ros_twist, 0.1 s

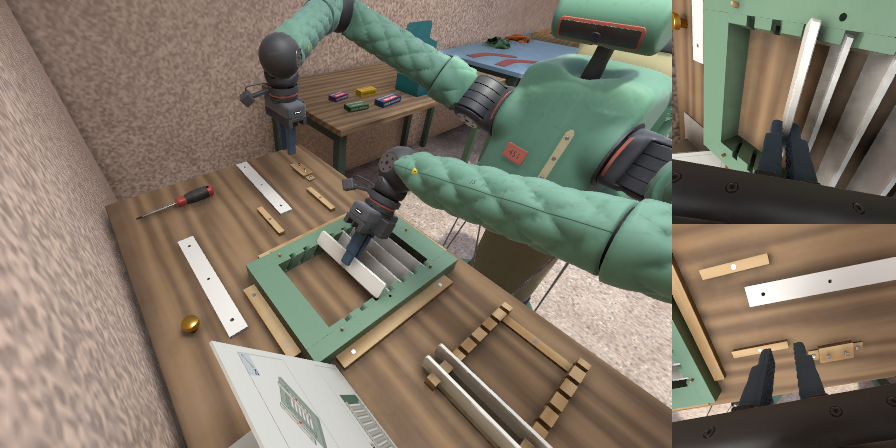R 702 -341 157, 0 1 -100, 11 -99 -1, 22. L 724 -18 53, 57 9 -82, -81 -8 -58, 6. Camera 990 320 532, -42 -62 -67, -84 54 3

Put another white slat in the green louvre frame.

right_twist: {linear: {x: -0.001, y: -0.002, z: 0.000}, angular: {x: 0.00, y: 0.00, z: 0.00}}
right_gripper: {position: 0.022}
left_twist: {linear: {x: 0.038, y: 0.008, z: -0.058}, angular: {x: -0.03, y: 0.00, z: -0.05}}
left_gripper: {position: 0.000}
